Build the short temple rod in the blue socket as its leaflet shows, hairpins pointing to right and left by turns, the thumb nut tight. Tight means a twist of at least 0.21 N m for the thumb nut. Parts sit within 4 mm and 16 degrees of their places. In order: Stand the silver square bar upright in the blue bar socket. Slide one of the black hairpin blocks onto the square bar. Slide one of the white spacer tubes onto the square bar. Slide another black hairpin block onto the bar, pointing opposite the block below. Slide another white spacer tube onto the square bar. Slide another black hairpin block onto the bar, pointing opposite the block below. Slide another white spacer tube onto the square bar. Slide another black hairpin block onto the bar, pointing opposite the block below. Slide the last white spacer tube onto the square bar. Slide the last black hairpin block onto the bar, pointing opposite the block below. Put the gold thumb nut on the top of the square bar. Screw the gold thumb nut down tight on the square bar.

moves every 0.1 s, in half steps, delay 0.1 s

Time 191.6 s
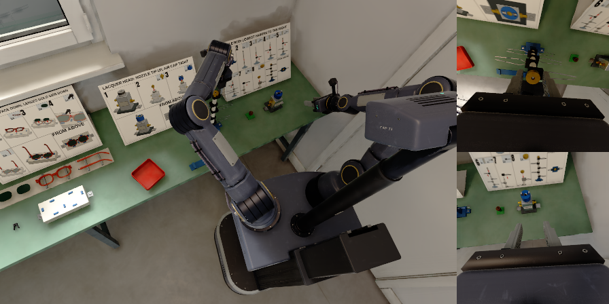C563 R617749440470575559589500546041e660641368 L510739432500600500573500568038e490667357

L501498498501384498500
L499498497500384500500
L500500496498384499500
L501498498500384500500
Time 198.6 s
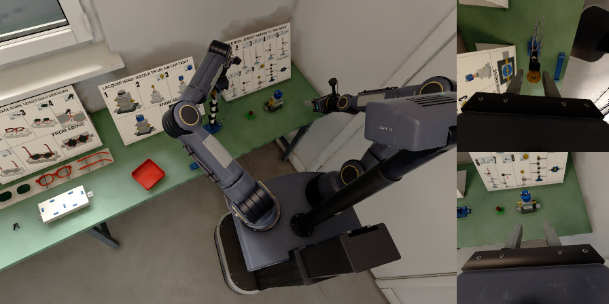C563 R617749440470575559589500546041e660641368 L510739432500600500571500430038e484676358

L501498498501386498500
L501498498501384498500
L501498496500386500500
L501498498500386500500
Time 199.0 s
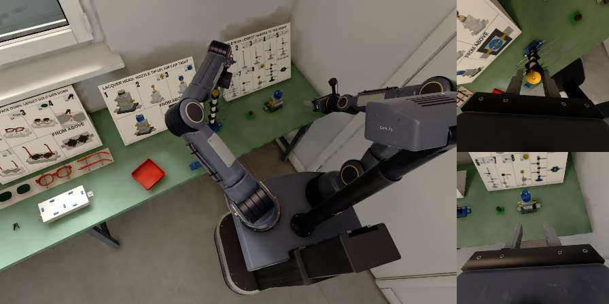C563 R617749440470575559589500546041e660641368 L510739432501600500600499493038e487671357

L501498498500382500500
L501498498500382500500e513486501
L501498498500384500500
L501498498501384498500
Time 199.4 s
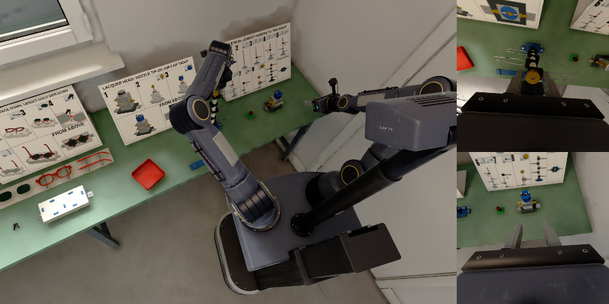C563 R617749440470575559589500546041e660641368 L510739432500600500573500568038e489667357

L501498498501382498500
L501498498498386499500
L501498498498384499500
L501498498500384500500
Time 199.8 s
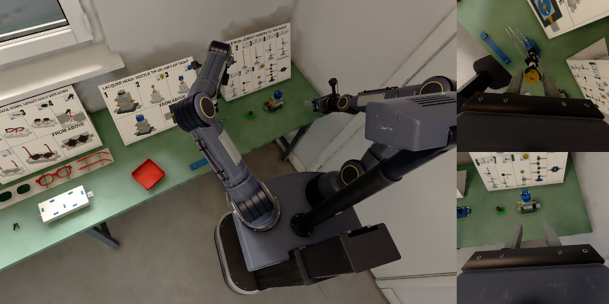C563 R617749440470575559589500546041e660641368 L510739432501600500499500600038e493664357

L499498497500384500500
L500498496500384500500
L501498498500384500500
L501498498501408498500
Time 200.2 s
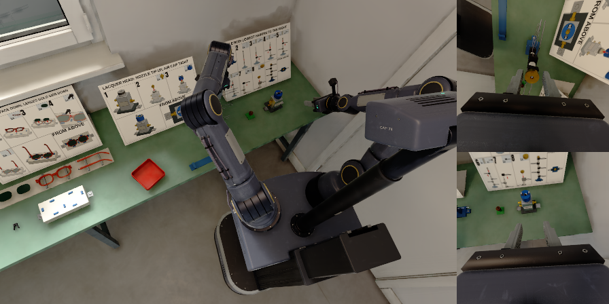C563 R617749440470575559589500546041e660641368 L510739432500600500421500561038e498660357

L501498498501452498500
L501498498500486500500
L501500498
L501500498500500500493
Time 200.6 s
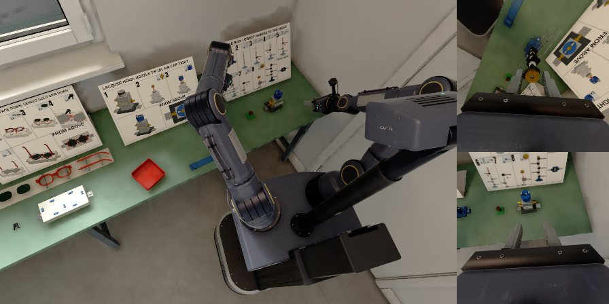C563 R617749440470575559589500546041e660641368 L510739432500600501414500550038e499659357

hold
hold
hold
L501498498500500500493
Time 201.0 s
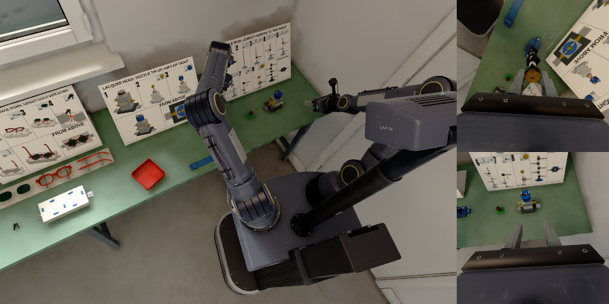C563 R617749440470575559589500546041e660641368 L510739432500600501414500550031e499659357

hold
L499498497500500500493
hold
L501498498500526500493
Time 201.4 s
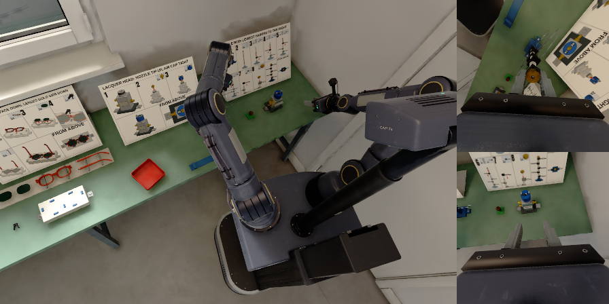C563 R617749440470575559589500546041e660641368 L510739432501600501413500550026e499659356

L501498498500570500500
L501498498500604500500
L499498497500616500500
L499498497501618503500
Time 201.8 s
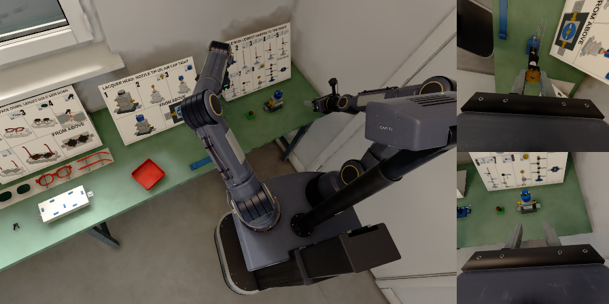C563 R617749440470575559589500546041e660641368 L510739432501600500460500591026e496662357

L499498497501616503500
L501498498502618501500e475524503
L501498498502618501500
L500498500502618501500
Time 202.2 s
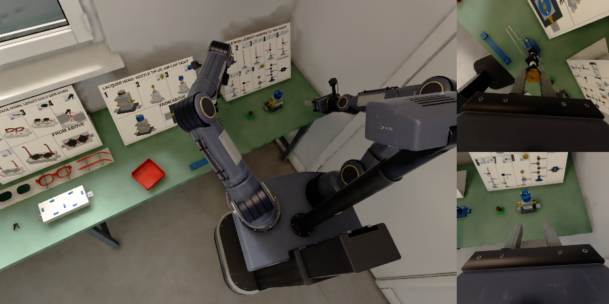C563 R617749440470575559589500546041e660641368 L510739432501600500540500592026e491666357

L500498500502618501500
L501498498502618501500
L501498498502618501500
L501498498502618501500
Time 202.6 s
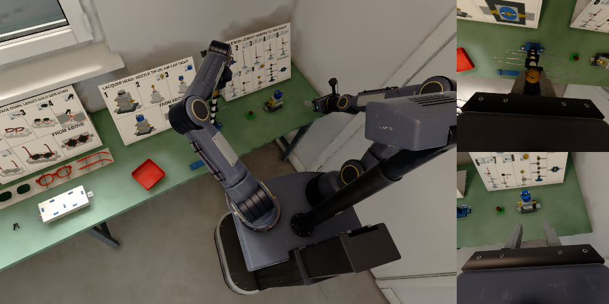C563 R617749440470575559589500546041e661641368 L510739432501600500595499532026e488669357

L501498498502616501500
L501498498502614501500
L501498498501616503500
L500498500501618503500
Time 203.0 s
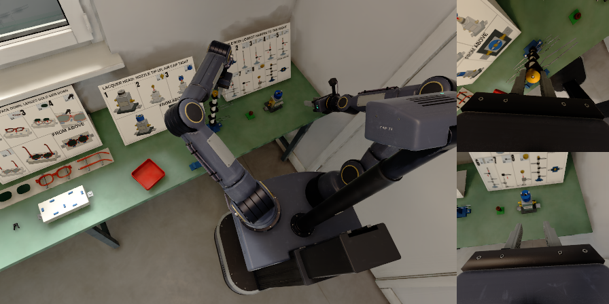C563 R617749440470575559589500546041e661641368 L510739432501600500588499453026e485673357

L498498499502620501500
L499498497500592500500
L501498498502548501500e492516503
hold
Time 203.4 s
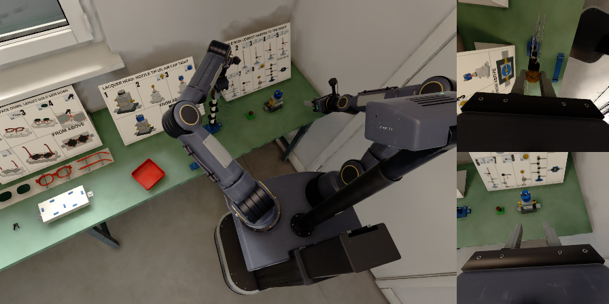C563 R617749440470575559589500546041e660641368 L510739432501600500543500410026e483677358

hold
hold
L500498500500540500500
L500498500502572501500
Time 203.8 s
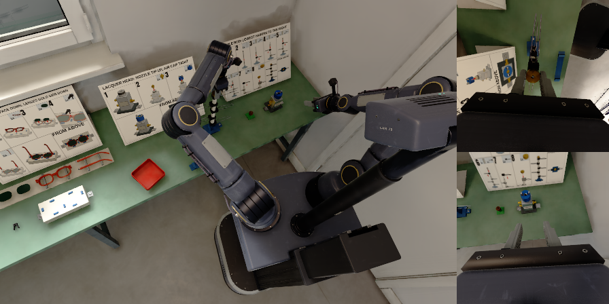C563 R617749440470575559589500546041e660641368 L510739432501600500527500404026e482678358

L501498498502558501500
hold
hold
L501498498500502500500
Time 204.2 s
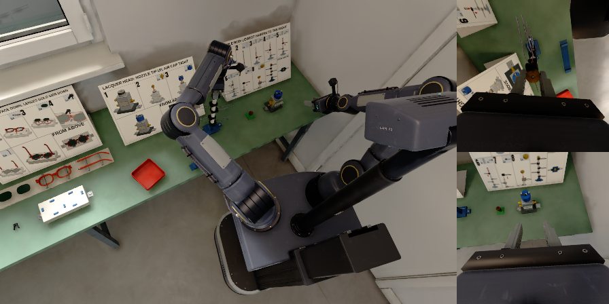C563 R617749440470575559589500546041e660641368 L510739432501600500509500400026e481679358

hold
L500498500500506500500
L500498500500522500500
L501498498500536500500
L501498498502530501500
hold
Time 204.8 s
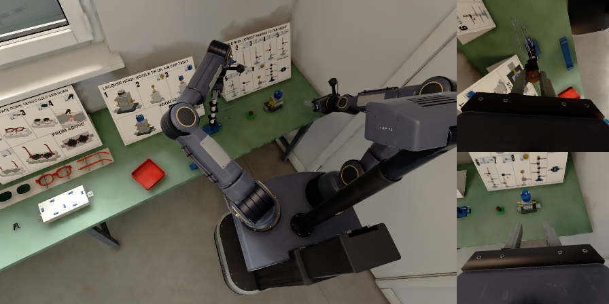C563 R617749440470575559589500546041e660641368 L510739432501600500495500400026e481680358

hold
L500500500500548500500
L500500500500594500500
L500500500502618501500
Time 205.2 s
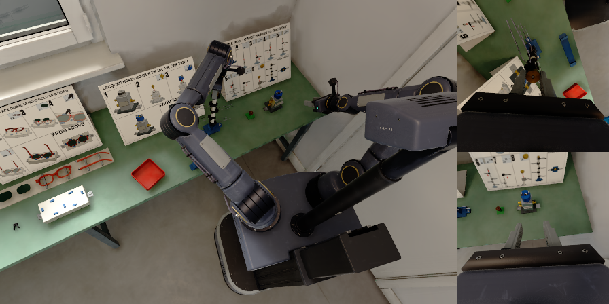C563 R617749440470575559589500546041e660641368 L510739432501600500473500404027e480682359

L501498498502610501500
L503498499502570501500
L501498498500534500500
L501498498500508500500
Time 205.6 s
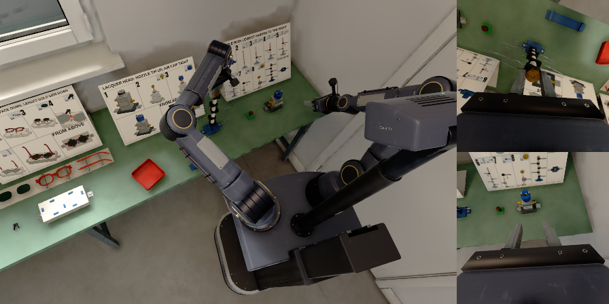C563 R617749440470575559589500546041e660641368 L510739432501600501422501437027e479684359

hold
L501498496500498500500
L501498496500490500500
L501498498500480500519
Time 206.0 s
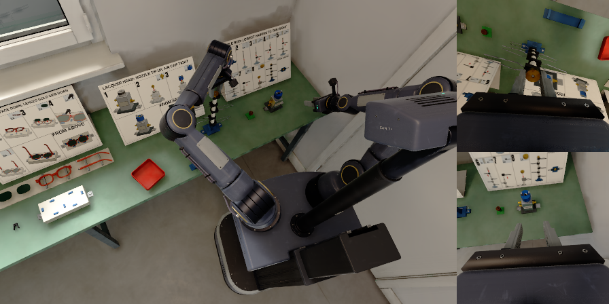C563 R617749440470575559589500546041e660641368 L510739432501600500422501437027e479684359

L501498498500484500500
hold
hold
hold
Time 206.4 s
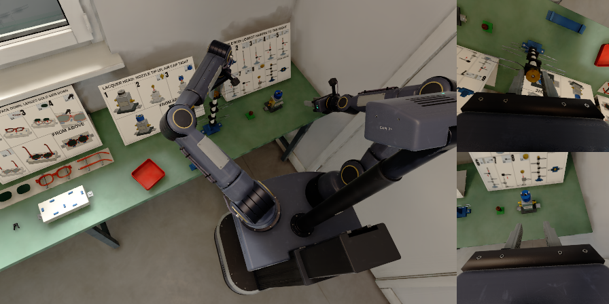C563 R617749440470575559589500546041e660641368 L510739432501600500428501431046e480683359

hold
L501496498
L501480498
L501458496
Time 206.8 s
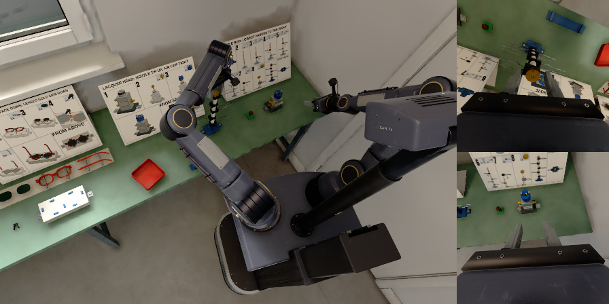C563 R617749440470575559589500546041e660641368 L510739432501600500428501431046e480683359

L503438493
L509432484
L523440460e500472478
L537454435
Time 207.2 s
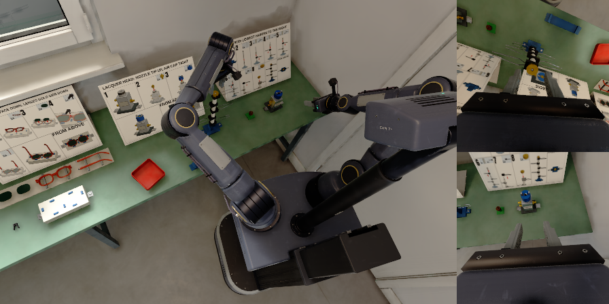C563 R617749440470575559589500546041e660641368 L511727430501600501428501431046e481677356

L545470421
L544482423
L536488437
L523492458
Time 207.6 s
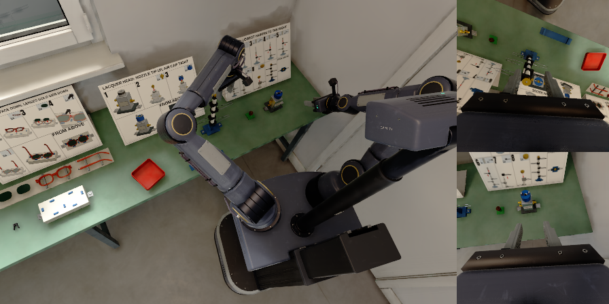C563 R617749440470575559589500546041e660641368 L519721415500600501428501431046e480670347

L513496477
hold
L501498496
hold
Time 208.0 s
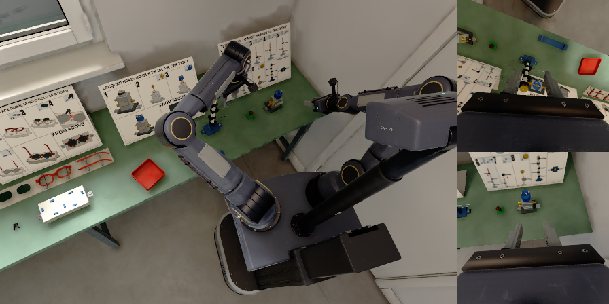C563 R617749440470575559589500546041e660641368 L522721411500600500428501431046e480669345

hold
hold
hold
hold
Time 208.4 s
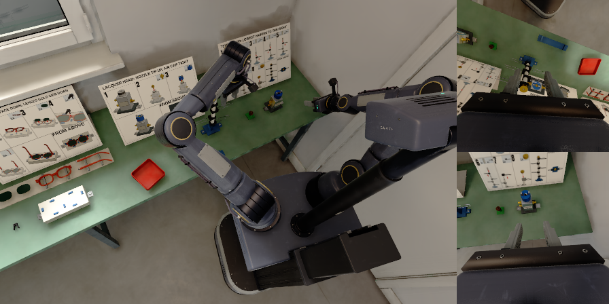C563 R617749440470575559589500546041e660641368 L522721411501600500428501431046e480669345

hold
hold
hold
hold
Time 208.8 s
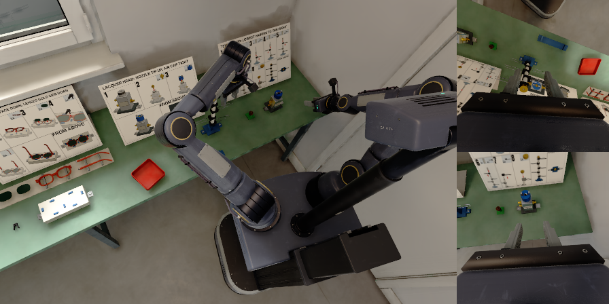C563 R617749440470575559589500546041e660641368 L522721411501600500428501431046e480669345

done
